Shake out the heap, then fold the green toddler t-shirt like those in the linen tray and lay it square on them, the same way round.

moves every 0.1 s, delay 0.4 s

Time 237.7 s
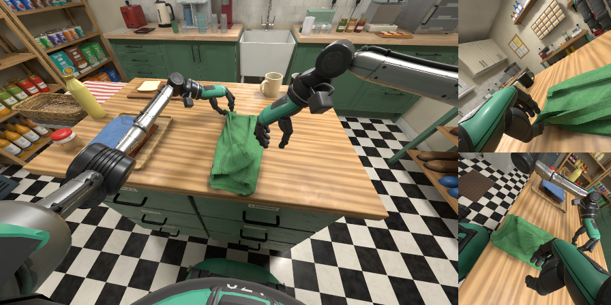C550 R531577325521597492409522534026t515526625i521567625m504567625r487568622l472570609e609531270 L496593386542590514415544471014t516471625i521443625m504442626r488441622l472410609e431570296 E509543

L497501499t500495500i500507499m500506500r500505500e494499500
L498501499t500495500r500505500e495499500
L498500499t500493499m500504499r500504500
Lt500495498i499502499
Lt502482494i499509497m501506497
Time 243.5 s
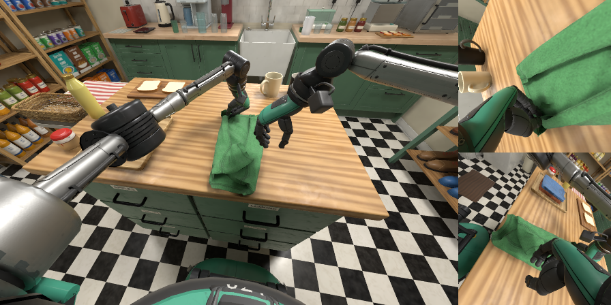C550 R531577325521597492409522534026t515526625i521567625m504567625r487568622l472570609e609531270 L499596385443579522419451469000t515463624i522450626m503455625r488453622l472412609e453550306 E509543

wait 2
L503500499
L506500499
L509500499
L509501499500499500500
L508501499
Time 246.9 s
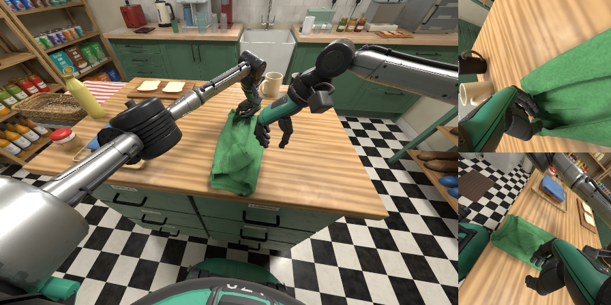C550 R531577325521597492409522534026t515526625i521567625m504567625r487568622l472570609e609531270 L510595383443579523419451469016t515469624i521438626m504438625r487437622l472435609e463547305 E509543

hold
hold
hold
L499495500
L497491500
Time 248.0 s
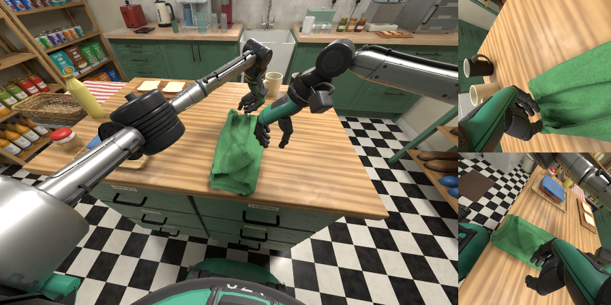C550 R531577325521597492409522534026t515526625i521567625m504567625r487568622l472570609e609531270 L511587383443579523419451469016t515469624i521438626m504438625r487437622l472435609e463544305 E509543

L481498503491500501500
L479499503491500501500
L478502503494500501500
L479503503
L483506502
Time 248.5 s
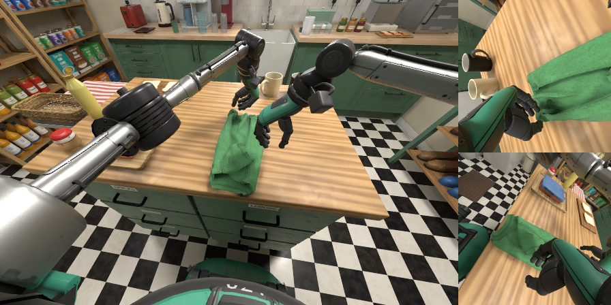C550 R531577325521597492409522534026t515526625i521567625m504567625r487568622l472570609e609531270 L504585383442580515419447474016t515469624i521438626m504438625r487437622l472435609e463541306 E509543

L488508501e487504502
L494511500e492504501
L497512500
L500512500
L500509500
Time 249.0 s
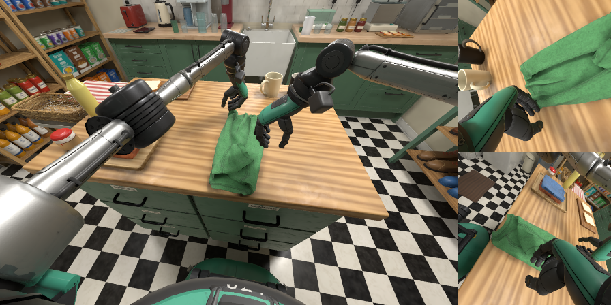C550 R531577325521597492409522534026t515526625i521567625m504567625r487568622l472570609e609531270 L495587384442580511420445477016t515469624i521438626m504438625r487437622l472435609e459542307 E509543

L500506500
hold
hold
hold
L500500499
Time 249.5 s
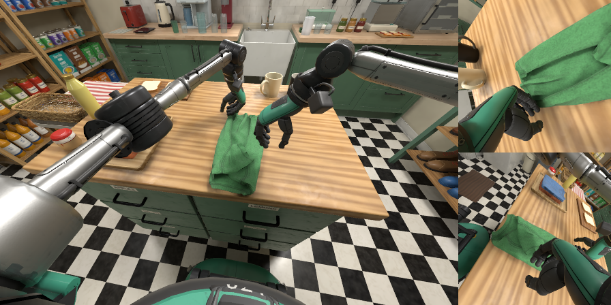C550 R531577325521597492409522534026t515526625i521567625m504567625r487568622l472570609e609531270 L494592384442580511420445476016t515469624i521438626m504438625r487437622l472435609e458544306 E509543

L500502499
L499503500
L499504500
L500504500
L500504500
L500503500
L500504500
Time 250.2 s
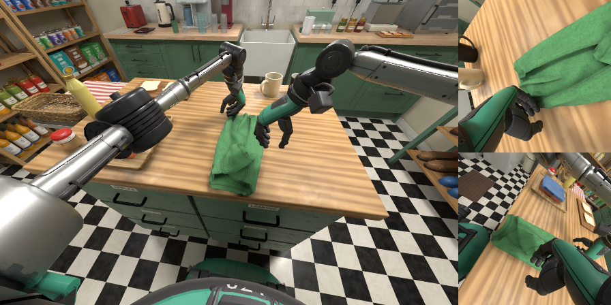C550 R531577325521597492409522534026t515526625i521567625m504567625r487568622l472570609e609531270 L494594384442580511420445476016t515469624i521438626m504438625r487437622l472435609e458545306 E509543

L500504500
L500504499
L500503499
L499503500501500500500
L499503500
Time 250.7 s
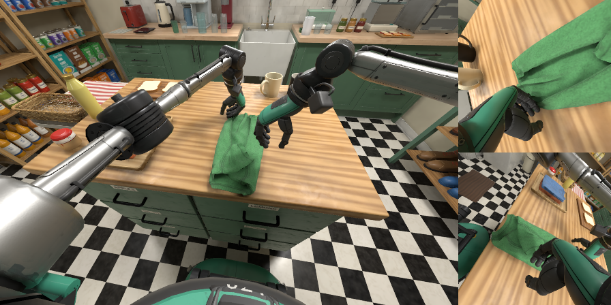C550 R531577325521597492409522534026t515526625i521567625m504567625r487568622l472570609e609531270 L494596384442580511420445476016t515469624i521438626m504438625r487437622l472435609e458546306 E509543

hold
Li500499500
hold
hold
L498501500i500498500
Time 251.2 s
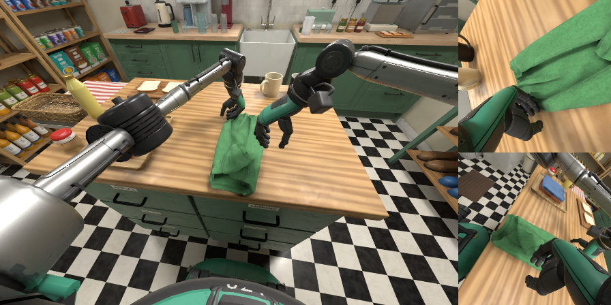C550 R531577325521597492409522534026t515526625i521567625m504567625r487568622l472570609e609531271 L494597384442580512420445476016t515469624i521439625m504438625r487437622l472435609e457547306 E509543

L497501500499500500500
L496501500i500497500m501499500
L495501501
L494501501i500497501
L494501501
L495501500
L495501500
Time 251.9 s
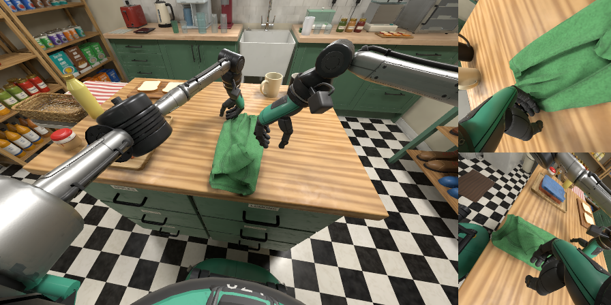C550 R531577325521598492409522534026t515526625i521567625m504567625r487568622l472570609e609531271 L493597384442581511420445476016t515469624i521439625m504438625r487437622l472435609e456547306 E509543

L496501501m499500500
L497500501
L498497500
L499494500i500497501
L500490500
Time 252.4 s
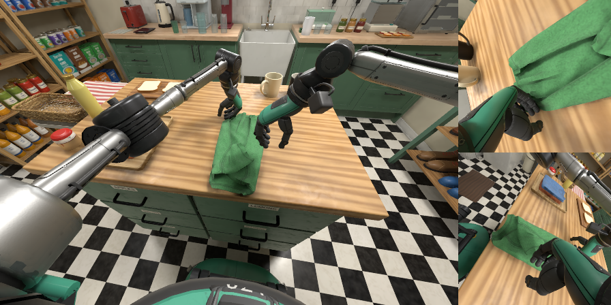C550 R531577325521598492409522534026t515526625i521567625m504567625r487568622l472570609e609531271 L490597384442581511420445476016t515469624i521438625m504437625r487437622l472435609e454547306 E509543

L501487500i500501500
L503484499
L504482499
L505480499i500501500
L505481499
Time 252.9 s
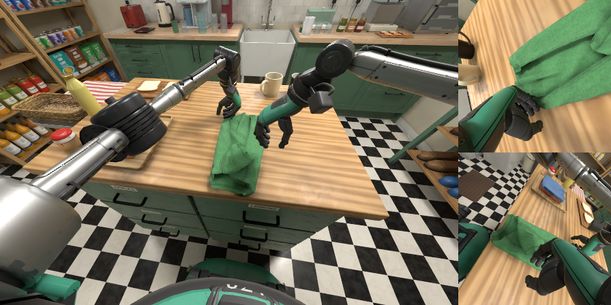C550 R531577325521597492409522534026t515526625i521567625m504567625r487568622l472570609e609531270 L490595384442580511420445477017t515469624i521435626m504437625r487437622l472435609e454546306 E509543

L503487499
L501494500
hold
hold
B499500500
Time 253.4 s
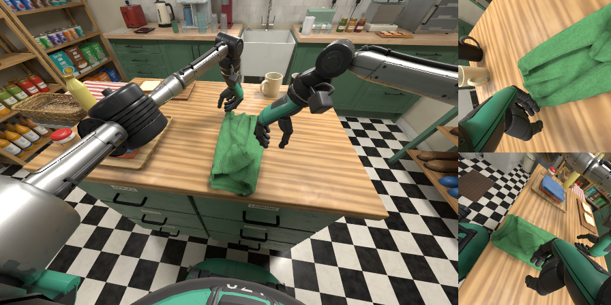C550 R531577325521597492409522534026t515526625i521567625m504567625r487568622l472570609e609531270 L492585384442580511420445476016t515469624i521437626m504437625r487437622l472435609e456542307 E509543

B492503500
B478509500
B463515500
B453518500
B449520500
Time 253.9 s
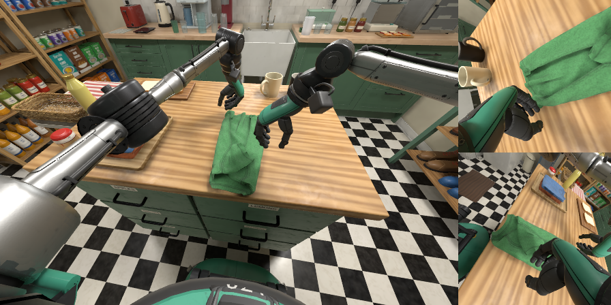C550 R531577324521598492409522534026t515526625i521567625m504567625r487568622l472570609e609531270 L492585384442580511420445477016t515469624i521437626m504437625r487437622l472435609e456541306 E509543

B451519500
B461515500
B475509500
hold
hold
